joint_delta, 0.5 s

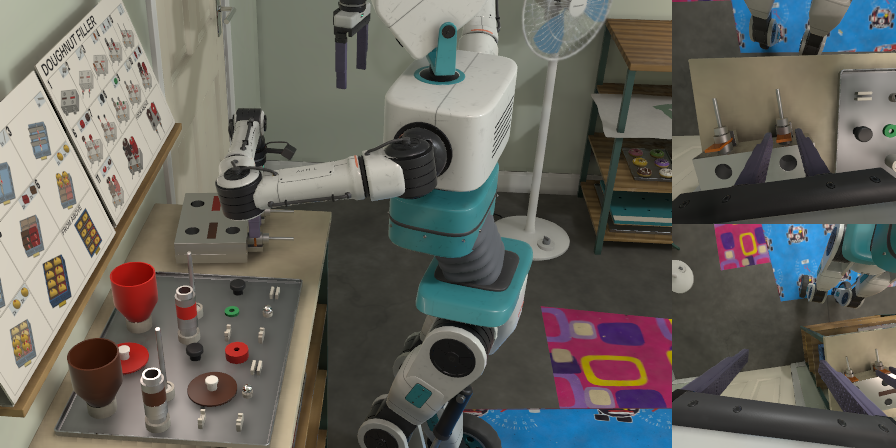R joints -13 130 24 109 -51 84 -150, 382 -336 298, 0 0 -100, 0 100 0, 128. L joints 79 25 -85 96 80 -91 94, 455 79 70, 0 0 -100, -40 92 0, 42. Torso joints 355. Base. Camera -351 1618 1128, 31 -79 -52, -93 -37 1

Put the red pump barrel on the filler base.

L538623555576559441483522 B500500500
